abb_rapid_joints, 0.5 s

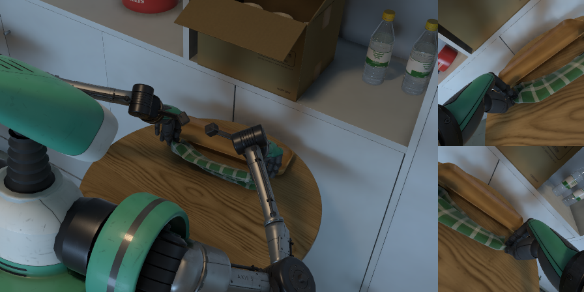R joints 49 40 -38 104 32 -80 39, 587 -198 845, 0 0 -100, 100 -2 0, 0, tips 15 39 125, 19 53 126, 3 52 127, -13 47 122, -27 49 110. L joints 99 30 -101 95 52 -65 76, 592 45 847, -1 0 -100, -100 2 1, 0, tips 12 -46 123, 26 -48 125, 5 -53 128, -13 -47 122, -28 -48 109. Torso joints 205. Base. Camera -417 -536 1862, 69 30 -66, 43 -90 3
T_ROB_R: MoveAbsJ [48.5,39.9,-37.7,103.6,31.8,-80.4,39.0], vmax, fine, tool0;
T_ROB_R: g_MoveTo 0.0;
T_ROB_R: Set_thumb [14.7,39.1,125.4];
T_ROB_R: Set_index [19.3,53.1,126.3];
T_ROB_R: Set_middle [3.5,52.2,127.0];
T_ROB_R: Set_ring [-12.6,46.6,121.6];
T_ROB_R: Set_little [-27.2,49.0,109.6];
T_ROB_L: MoveAbsJ [98.8,29.9,-101.0,94.8,51.9,-65.5,75.7], vmax, fine, tool0;
T_ROB_L: g_MoveTo 0.0;
T_ROB_L: Set_thumb [11.9,-46.1,123.1];
T_ROB_L: Set_index [25.6,-47.7,124.9];
T_ROB_L: Set_middle [4.7,-53.2,127.6];
T_ROB_L: Set_ring [-12.7,-47.0,121.6];
T_ROB_L: Set_little [-27.8,-48.5,109.5];
Set_torso [205.3];
Set_base [0.0,0.0,0.0];

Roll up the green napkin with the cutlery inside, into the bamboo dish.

T_ROB_R: MoveAbsJ [57.6,31.0,-39.5,84.3,31.1,-75.1,31.7], vmax, fine, tool0;
T_ROB_R: Set_thumb [17.5,66.4,113.9];
T_ROB_R: Set_index [19.5,35.9,119.1];
T_ROB_R: Set_middle [4.4,43.4,122.8];
T_ROB_R: Set_ring [-12.6,46.5,121.6];
T_ROB_R: Set_little [-27.1,49.0,109.6];
T_ROB_L: MoveAbsJ [96.6,22.1,-98.3,75.1,56.2,-59.9,64.1], vmax, fine, tool0;
T_ROB_L: Set_thumb [17.3,-65.8,114.4];
T_ROB_L: Set_index [19.9,-36.5,119.7];
T_ROB_L: Set_middle [4.9,-42.4,122.5];
T_ROB_L: Set_little [-27.9,-48.4,109.4];
Set_base [0.1,0.1,0.0];
